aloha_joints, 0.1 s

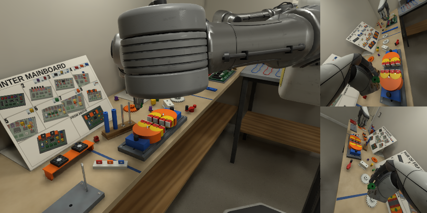R joints 36 82 -40 133 81 -51 3, 521 -272 183, 0 0 -100, 57 82 0, 16, tips 16 34 134, 26 66 135, 6 66 135, -11 47 60. L joints 54 88 -64 134 80 -40 8, 519 270 183, 0 0 -100, -58 81 0, 16, tips 16 -34 134, 26 -66 135, 7 -67 135, -11 -47 60. Torso joints 736. Base. Camera 77 842 533, 47 -76 -45, -85 -53 0
[0.943, 1.534, -1.119, 2.340, 1.389, -0.696, 0.137, 0.16, 0.016, -0.034, 0.134, 0.026, -0.066, 0.135, 0.007, -0.067, 0.135, -0.011, -0.047, 0.060, 0.632, 1.423, -0.703, 2.313, 1.416, -0.890, 0.060, 0.15, 0.016, 0.034, 0.134, 0.026, 0.066, 0.135, 0.006, 0.066, 0.135, -0.011, 0.047, 0.060, 0.736, 0.000, 0.000, 0.000]

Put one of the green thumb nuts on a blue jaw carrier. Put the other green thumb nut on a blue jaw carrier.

[0.945, 1.533, -1.119, 2.341, 1.387, -0.698, 0.141, 0.02, 0.017, -0.050, 0.130, 0.025, -0.058, 0.133, 0.007, -0.059, 0.132, -0.012, -0.046, 0.060, 0.631, 1.424, -0.703, 2.312, 1.418, -0.888, 0.057, 0.01, 0.015, 0.048, 0.130, 0.024, 0.059, 0.133, 0.006, 0.058, 0.132, -0.011, 0.047, 0.060, 0.736, -0.007, 0.054, 0.000]
